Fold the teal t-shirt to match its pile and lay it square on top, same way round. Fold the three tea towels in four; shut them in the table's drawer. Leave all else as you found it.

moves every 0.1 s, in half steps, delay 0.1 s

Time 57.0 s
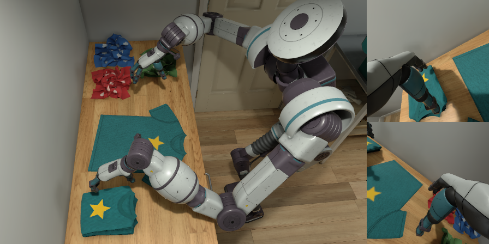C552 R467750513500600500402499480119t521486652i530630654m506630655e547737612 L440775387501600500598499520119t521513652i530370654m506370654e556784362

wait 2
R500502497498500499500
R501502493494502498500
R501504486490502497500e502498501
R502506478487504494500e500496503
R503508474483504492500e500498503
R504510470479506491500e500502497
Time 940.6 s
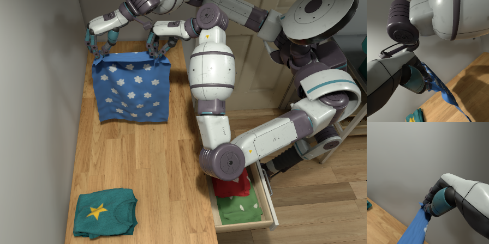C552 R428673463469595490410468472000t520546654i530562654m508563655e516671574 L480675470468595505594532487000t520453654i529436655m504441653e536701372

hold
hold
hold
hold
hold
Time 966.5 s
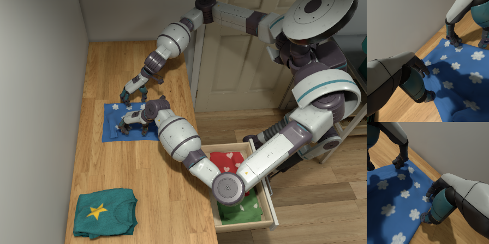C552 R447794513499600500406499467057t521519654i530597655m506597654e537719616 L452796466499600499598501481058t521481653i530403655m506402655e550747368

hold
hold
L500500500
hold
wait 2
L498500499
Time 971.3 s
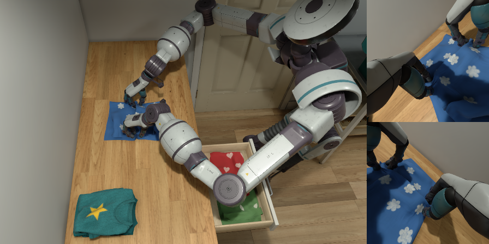C552 R447798513499600500406499467014t521536654i530568655m506572655e537722615 L452800466498600500598502482017t521467654i530431655m506428655e551750369

Rt500504499m500495500 Lt500492500m500506500
Ri500498499m500494499 Lt500492500i500505499m500506500
Rm500494499 Lt500496499m500506499
Rm500494499 Lt501493498i500504499m500502499
Rm500494499 Lt502479494i499512496m500506497
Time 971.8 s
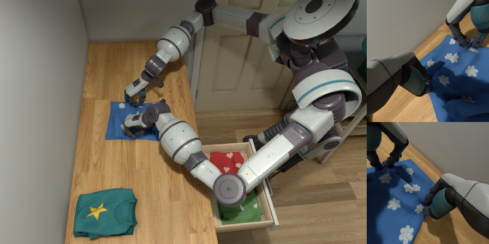C552 R447798513498600500406499467007t522538654i530564655m506566655e537722615 L452800466498600500598502482003t521461654i530439655m506437655e551750369

Rt501514497i499493498m500497498 L498510499t504467488i499519491m501509495
Rt502527492i499484494m501494496 Lt505462484i498524488m501511494
Rt504538485i498477489m501490494
Rt504538485i498476489 Lt505465485i499525488
R500510503m501488494
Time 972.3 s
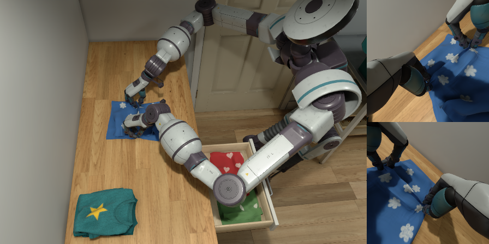C552 R447798513498600500406499467002t523542654i531563655m506564655e537722615 L452800466498600500598502482000t521456653i531438655m506442652e551750369

L498510499
Rt503538484i498475488m501487493
Rm500486493
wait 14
R500492503 L498492499
R499474502 L498472499
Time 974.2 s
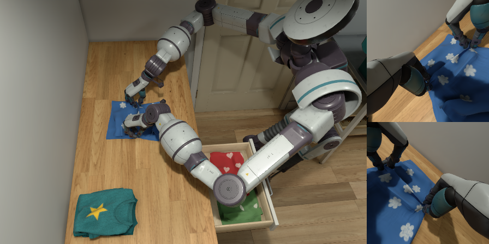C552 R447798512498600500406498467001t522542654i529563655m507564655e537722615 L452800466498600500598502482000t521455653i530438655m506442652e551750369

R499458502i499474488 L498454499
R500452503 L501450498
R500448503e499472504 L501450498
R499452502t503539484 L501454498
R499470502 L498470499
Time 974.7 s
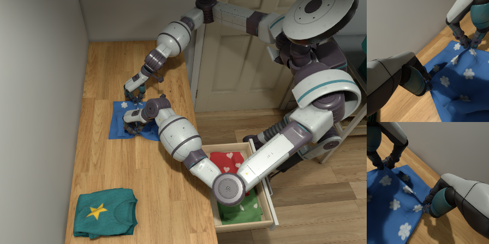C552 R447788513499600500406499467000t523542654i530562655m507563655e538718616 L452790466498600500598502482000t521455653i530438655m506442652e550747368

Rm500487493
hold
hold
Rt504539483
Rm503487494
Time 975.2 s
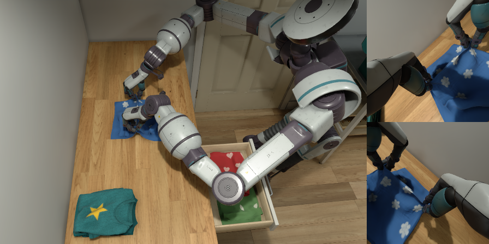C552 R447785513499600500406499467000t522542654i530562655m504562654e538716617 L452787466498600500598502482000t521455653i530438655m506442652e549745368

R500498500 L501498498
R497488500e506518499 L498486499e505508507
R497472500t503540483e511526496 L498470499e510512516
R499456502e515520494 L498456499499500502500e514506524
R499442502500500503500e516508493 L498444499e516494525
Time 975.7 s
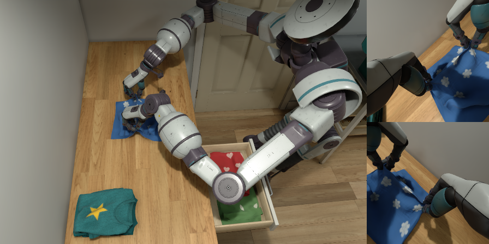C552 R447782513499600500406499467000t523542654i530562655m508562655e539719617 L452783465498600500598502482000t521455653i530438655m506442652e550746370

R500440500e516498490 L498440499e516484525
R500444500e514488488 L500442500e515476523
R497450500e513478487 L498448499499500502500e515470520
R497450500e513476487 L498448499e516466518
R500450500e514474488 L500450500e516464518
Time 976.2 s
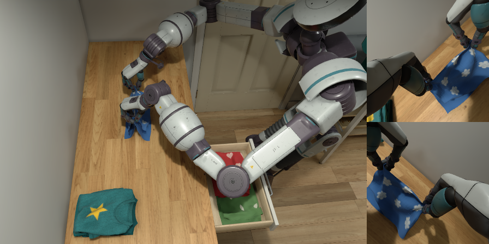C552 R446766513498600500406498467000t523542654i530562655m508562655e542717614 L451768465497600500598503482000t521455653i530438655m506442652e553742376

R502452501e516472487 L500452500e516462518
R502456501500500503500e517472488 L501456498e519462518
R500458500e518472487 L500458500e521460519
R500460500e519474482 L500458500e522460520
R500462500501500498500e520476478 L500462500e524464524
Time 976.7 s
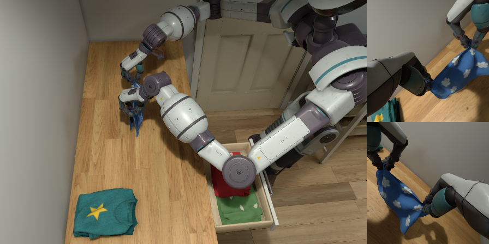C552 R446754513496600499406496467000t523542654i530562655m508562655e546710611 L451755465496600500598504482000t521455653i530438655m506442652e557732381

R502470501e523484475 L501468498e529468528
R503484500e527490470 L503484500e533474532
R504504501500500497500e527502473 L506504499500500497500e532488531
R504518501501500496500e518518478 L506520499e521508525
L503522500500500497500e510516513
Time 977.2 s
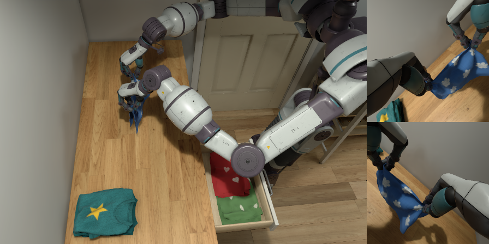C552 R446746513498600499406497467000t523542654i530562655m508562655e552706604 L451748465497600500598503482000t521455653i530438655m506442652e564724388

R500508500
hold
hold
hold
hold
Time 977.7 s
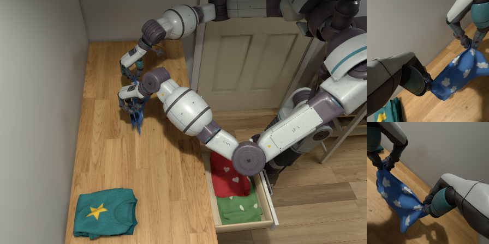C552 R447750513500600500406500467000t523542654i530562655m508562655e553709603 L452752465499600500598501482000t521455653i530438655m506442652e566726390

hold
hold
hold
L500492500
hold
